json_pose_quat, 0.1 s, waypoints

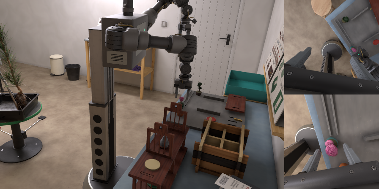R 407 113 89, 0 0 -100, 99 -15 0, 64. L 360 360 424, 0 0 -100, 50 -87 0, 110. Base. Camera 460 -1362 732, -20 89 -40, 97 24 4
{"right": {"position": [0.407, 0.113, 0.089], "rotation": [0.000, 0.757, 0.653, 0.001], "gripper": 0.064}, "left": {"position": [0.360, 0.360, 0.424], "rotation": [0.001, 0.966, 0.258, 0.000], "gripper": 0.110}, "base": [0.000, 0.000, 0.000]}

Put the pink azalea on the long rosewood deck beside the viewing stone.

{"right": {"position": [0.406, 0.112, 0.060], "rotation": [0.001, 0.742, 0.670, 0.001]}, "left": {"position": [0.359, 0.360, 0.424], "rotation": [0.001, 0.966, 0.257, 0.000]}, "base": [0.000, 0.000, 0.001]}
